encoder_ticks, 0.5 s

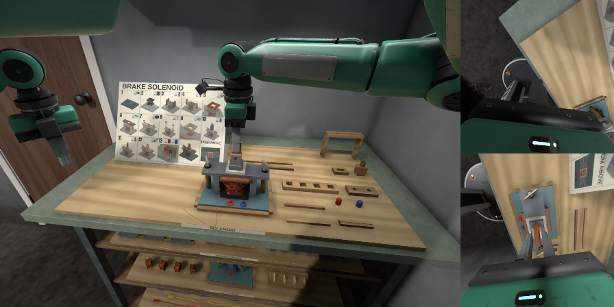R joints 30 48 -59 117 49 -90 -22, 428 -225 185, 0 0 -100, 99 -16 0, 20. L joints 13 39 -46 123 37 -99 95, 377 194 178, 1 -1 -100, 64 -77 1, 0. Torso joints 946. Base. Camera -66 -195 448, 86 -2 -50, -3 -100 0
2389,2591,1371,3382,2605,1026,1796,20,2198,2495,1523,3450,2465,916,3131,0,946,0,0,2048

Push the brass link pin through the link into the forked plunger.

2404,2599,1384,3409,2627,999,1809,20,2198,2495,1523,3450,2465,916,3131,0,946,0,0,2048
